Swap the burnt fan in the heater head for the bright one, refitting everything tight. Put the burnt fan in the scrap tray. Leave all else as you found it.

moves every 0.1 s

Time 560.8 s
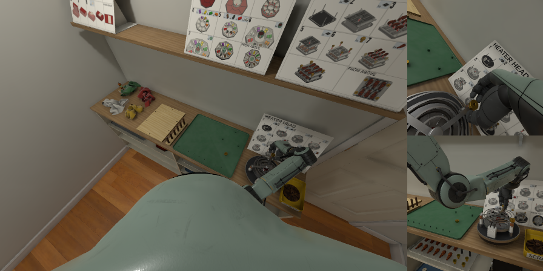C556 R615703347501600500499500600031t519531649i531581650m508581650r486549580e548654272

R501498500500461501500
R501498500501463501500
R500498500501467500500
R500498500500470500500
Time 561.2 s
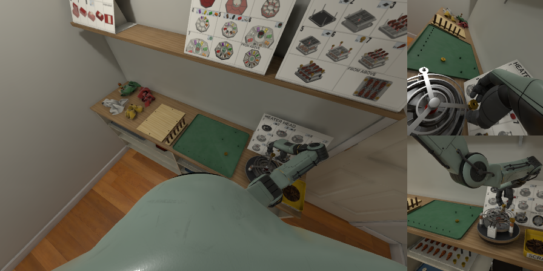C556 R615703346500600501447500585031t519531649i531581650m508581650r486549580e562641279

R500498500499473500500
R500499500499478500500
R500500500500488501500
R500499500
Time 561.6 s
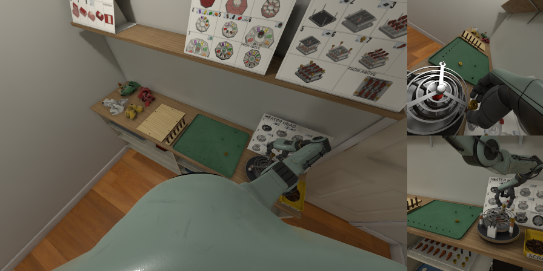C556 R615703346500600500423500564031t519531649i531581650m508581650r486549580e571628286

hold
hold
hold
hold
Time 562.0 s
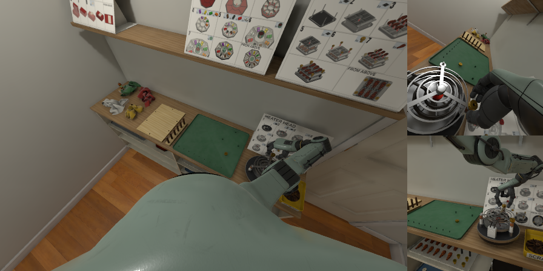C556 R616703347500600500423499564031t519531649i531581650m508581650r486549580e572628287

Rt500504500i500496500m500496500
Rt500505500i500495500m500495500
Rt500505500i500495500m500495500
R500499500500501499500t500504500i500495500m500495500
